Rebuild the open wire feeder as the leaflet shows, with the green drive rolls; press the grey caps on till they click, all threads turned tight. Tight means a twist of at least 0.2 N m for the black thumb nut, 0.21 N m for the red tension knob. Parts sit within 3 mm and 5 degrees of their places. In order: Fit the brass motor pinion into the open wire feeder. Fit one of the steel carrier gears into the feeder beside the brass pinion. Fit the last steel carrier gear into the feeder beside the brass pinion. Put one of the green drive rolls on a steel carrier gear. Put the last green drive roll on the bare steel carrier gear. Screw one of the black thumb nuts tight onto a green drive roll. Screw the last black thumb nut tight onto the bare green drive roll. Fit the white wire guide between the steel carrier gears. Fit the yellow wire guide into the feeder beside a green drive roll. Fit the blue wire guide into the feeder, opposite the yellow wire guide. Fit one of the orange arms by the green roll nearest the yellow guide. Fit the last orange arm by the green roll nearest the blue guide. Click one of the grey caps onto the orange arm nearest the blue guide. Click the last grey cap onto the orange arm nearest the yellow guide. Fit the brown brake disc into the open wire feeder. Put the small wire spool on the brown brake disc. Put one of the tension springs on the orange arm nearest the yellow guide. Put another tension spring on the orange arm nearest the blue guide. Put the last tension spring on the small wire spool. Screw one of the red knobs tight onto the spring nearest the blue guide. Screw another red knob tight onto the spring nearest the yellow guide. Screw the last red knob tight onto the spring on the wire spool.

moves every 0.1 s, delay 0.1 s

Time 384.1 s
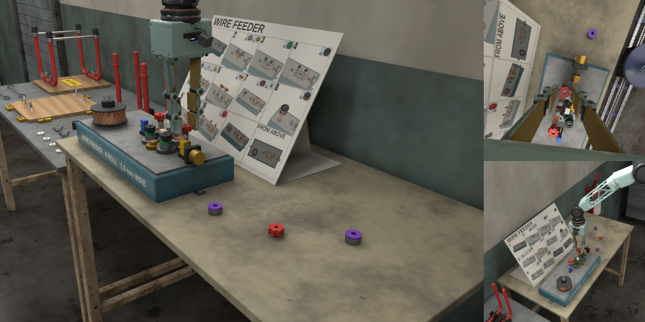C523 R464588520500600500441500419039e414431440

R500500500500459500500
R500500500500459500500
R500500500500459500500
R500500500500459500500
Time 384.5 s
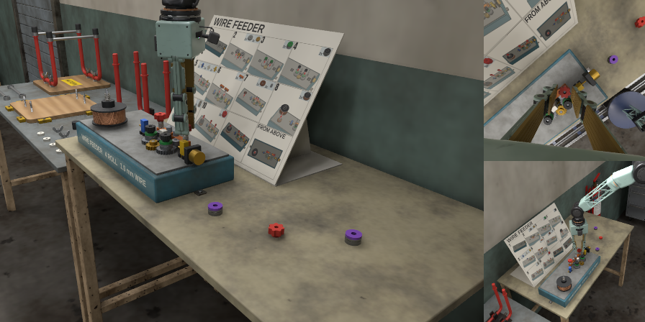C523 R464588520500600500498500400039e414431441

R500500500500459500500
R500500500500459500500
R500500500500459500500
R500500500500465500461
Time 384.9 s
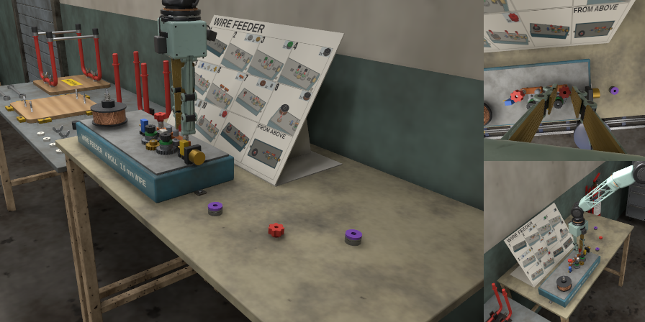C523 R464588520500600500562500421039e414431441

hold
R500500500500503500500
R500500500500524500500
R500500500500537500500
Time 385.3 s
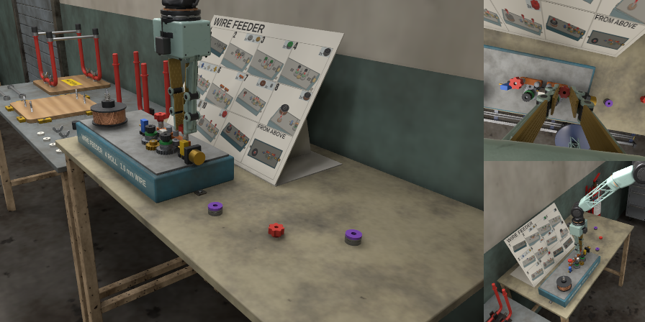C523 R464588519500600500557500418029e414431441

R500500500500542500500
R499500500500542500500
R499500500500542500500
R499500501500542500500
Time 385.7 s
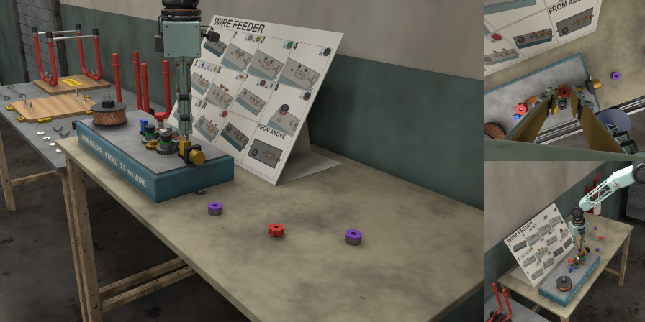C523 R464588519500600500491500400029e414431441

R500500501500541500500
R500500501500541500500
R500500501500541500500
R499500501500542500500
